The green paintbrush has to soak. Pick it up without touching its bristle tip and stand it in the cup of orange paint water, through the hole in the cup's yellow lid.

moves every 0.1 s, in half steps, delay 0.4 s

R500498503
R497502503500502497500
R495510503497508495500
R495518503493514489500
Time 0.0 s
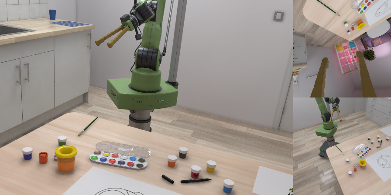C520 R458570603435553446557488419096e519496776

R495528503491518485500
R492536506491524482500
R491542505488528480500
R492544504488528477500
R493544505488528477500
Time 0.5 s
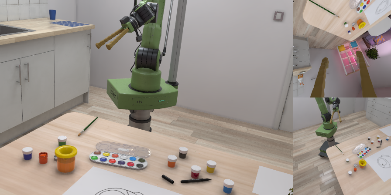C520 R457573604434555449550482416096e519495774

R493544505488528477500
R492544504489528478495
R493544505489530478500
R493544505488528477490
R493544505488528477500
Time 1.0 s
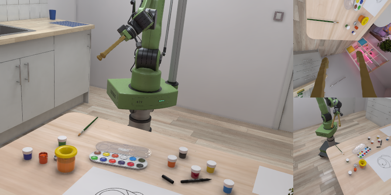C520 R455586604434563459522464409096e517490762

R492546504489528475491
R494546501491528477500
R495544503489530478494
R493544502488530477500
R493544502488528477494
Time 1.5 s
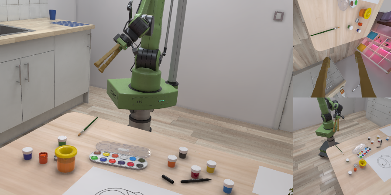C520 R454599605438572469488452413084e516486749

R494542501488528477500
R494542501489528478494
R496542502489528478500
R494542501488528477493
R494542501488528477500
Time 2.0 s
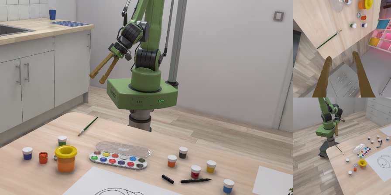C520 R452613605448582476452449429071e515483733

R496542499488528477494
R497540497488528477500
R496538499489528478494
R494538498489528478500
R495538496487528479496
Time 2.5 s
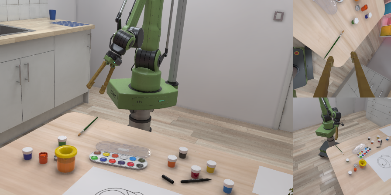C520 R451626604460589479425455452056e511482721

R495538496487528479500
R495536496488528477500
R497534495489528478500
R497534495489530478500
R498534493488528477500
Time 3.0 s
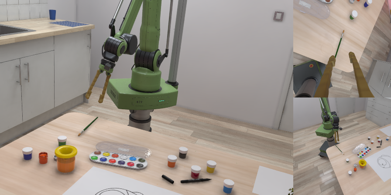C520 R450637603473593476407468480048e506483709

R498532493488528477500
R498526493490526481500
R497522495491522482500
R498516496493516486500
R497510497495512491500
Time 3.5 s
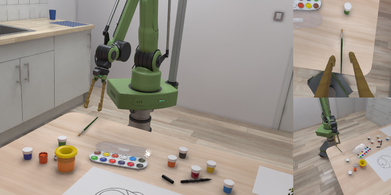C520 R450647601486595471401488509048e499485698

R500504500
hold
hold
hold
hold
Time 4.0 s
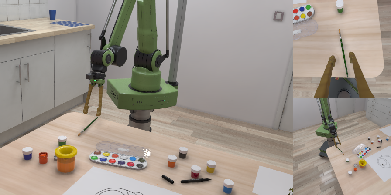C520 R450652599492594467403500523048e495486692

hold
hold
R497498503
hold
R497498503
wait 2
R494512492500502500488
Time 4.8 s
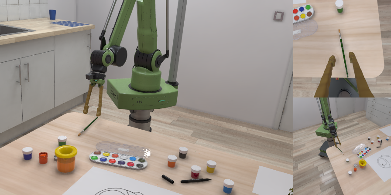C520 R450652599492594467403500523048e495486692

R490526484500502500476
R488536480500502500500
R490538484
R490534487501502498500
R492528491
R495520496
R497516497
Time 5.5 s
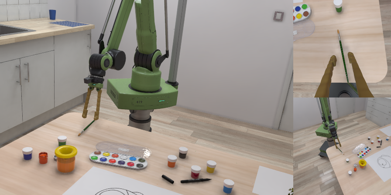C520 R448658596491594467403499525032e489490682

R500508500
R500508500498500499490
R500508500498500499490
R498508499500500500490
hold
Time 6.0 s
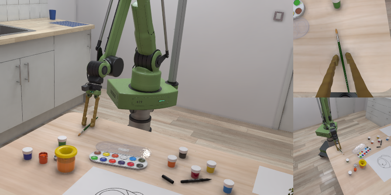C520 R447664594491594468403500525024e486493676

R498508499500500500490
R497508500500500500491
hold
hold
R494508501498500499497
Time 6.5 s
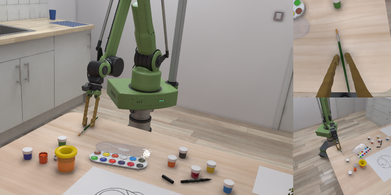C520 R447664593491594467403500525017e486493676

hold
R497508500
hold
hold
R496490499502498501500
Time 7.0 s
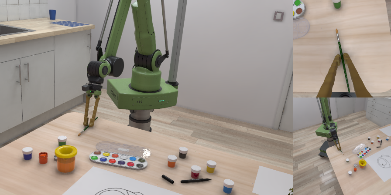C520 R447664594492594467403500526006e485493676

R495470496506496502500
R491446492511490506500
R484432484516484508500
R481428476521482509500
R480430468524478512500
R480434458525476513500
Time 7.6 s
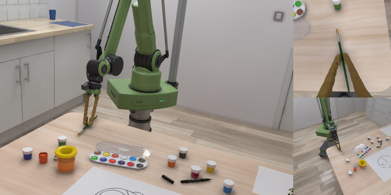C520 R446661593491595469403499524006e487492679

R480438452525476513500
R479442447524476512500
R480448442524476512500
R481452438524476515500
R484456435524476515500
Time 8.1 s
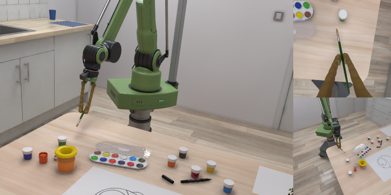C520 R442643585486598487401487504006e494488686

R485460433524478512500
R486462429525476513500
R487466427525476513500
R490470427524478512500
R490474427524476512500
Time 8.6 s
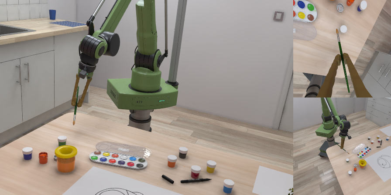C520 R436627566474596509406477474006e494493672

R493474427525476513500
R493478427525476513500
R495482428525476513500
R498486431525476513500
R499488432524476515500
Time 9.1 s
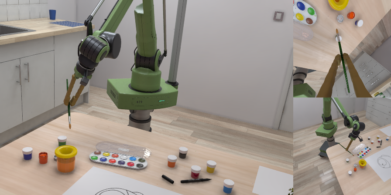C520 R433619545459588525418477448006e493504652

R499492435524476515500
R501494442524476512500
R505498444524476512500
R505500453525476513500
R506502461524478512500
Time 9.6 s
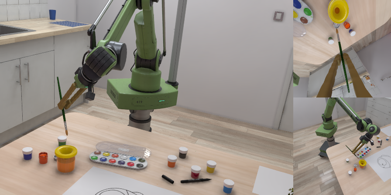C520 R433615527444576534433482428006e495516636

R507502472518482510500
R506502484512488507500
R503502490507492504500
R500500497503496503500
hold
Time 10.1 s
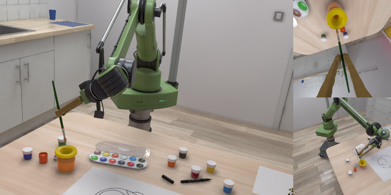C520 R434615512429560536452496413006e499530623

hold
hold
R494514495
R493532489
R499550489
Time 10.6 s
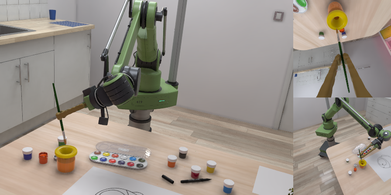C520 R435615509424555535458500409006e500533620

R509560492
R512564492
R512558495
R510542498
R507526498
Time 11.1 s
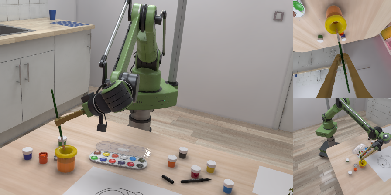C520 R435622507424554535458500409006e500537617

R503512500
hold
hold
hold
R499498502500500500513
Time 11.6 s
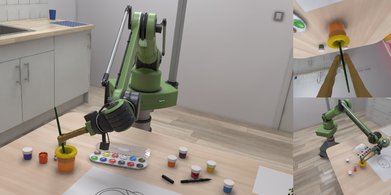C520 R438637505424554535458500409006e501545612

hold
hold
hold
hold
hold
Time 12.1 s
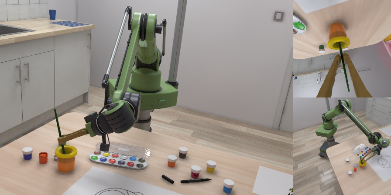C520 R438637505424554535458500409013e501545612

R506492499498500499528
R516484493
R533470485
R545458480
R551450480
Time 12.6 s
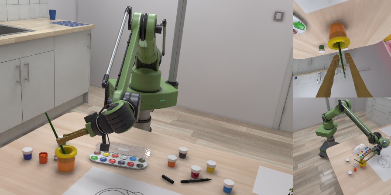C520 R438637505424555535458500409019e501545612

R548450480
R540456483
R523468491
R512482495
hold
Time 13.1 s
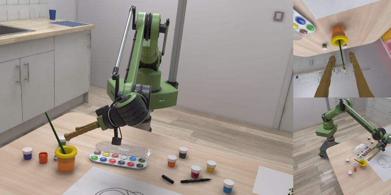C520 R450626500424555535458500409047e507544612

hold
hold
hold
hold
hold
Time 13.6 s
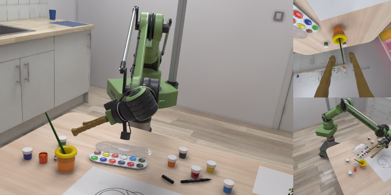C520 R454622498424555535458500409047e508544612

hold
R499496502
hold
hold
hold
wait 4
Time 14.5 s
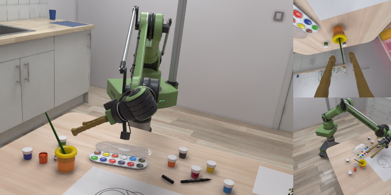C520 R454621498424555535458500409047e508544612

hold
hold
hold
hold
hold
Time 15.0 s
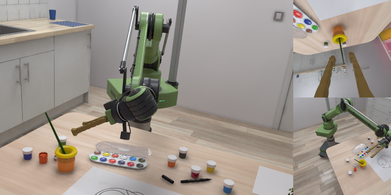C520 R454621498424555535458500409047e508544612

done
